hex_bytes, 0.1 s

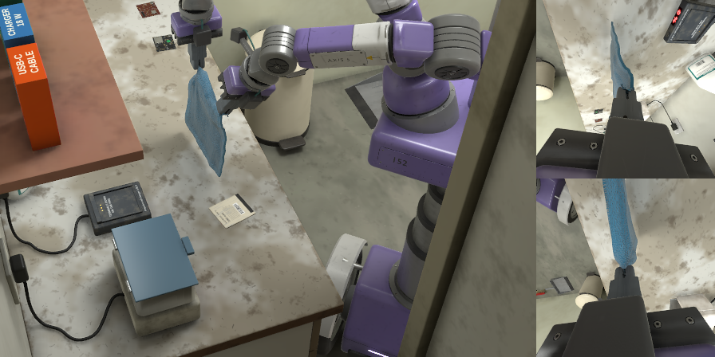R -111 1122 1365, -1 100 4, -93 0 -38, 3. L -48 1117 1219, -45 85 26, -86 -35 -37, 2. Camera 2164, 3 74 68, 100 -4 0

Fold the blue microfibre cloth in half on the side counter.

81778385C800800800F5D82476E82B8418037D8F64
